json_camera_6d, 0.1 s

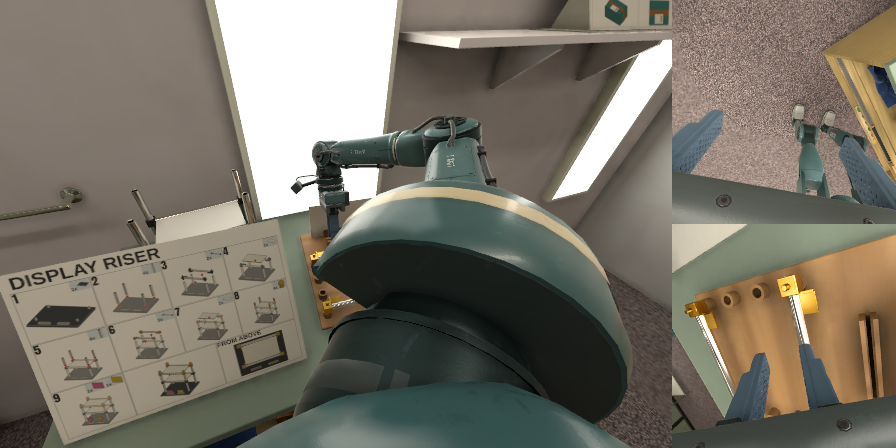R -6 28 704, 7 96 28, -21 -26 94, 29. L -495 350 -6, 0 78 62, 44 -56 70, 110. Base. Head -64 38. Camera 571, 0 -78 -62
{"right": {"position": [-0.006, 0.028, 0.704], "rotation": [-0.976, 0.122, -0.180, -0.207, -0.265, 0.942], "gripper": 0.029}, "left": {"position": [-0.495, 0.350, -0.006], "rotation": [-0.899, -0.271, 0.343, 0.438, -0.558, 0.705], "gripper": 0.110}, "base": [0.000, 0.000, 0.000], "head": [-1.117, 0.669]}

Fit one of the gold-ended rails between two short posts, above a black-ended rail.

{"right": {"position": [0.002, 0.042, 0.711], "rotation": [-0.968, 0.148, -0.202, -0.235, -0.250, 0.939], "gripper": 0.029}, "left": {"position": [-0.496, 0.351, -0.006], "rotation": [-0.899, -0.271, 0.344, 0.438, -0.558, 0.705], "gripper": 0.110}, "base": [0.000, 0.000, 0.000], "head": [-1.117, 0.669]}
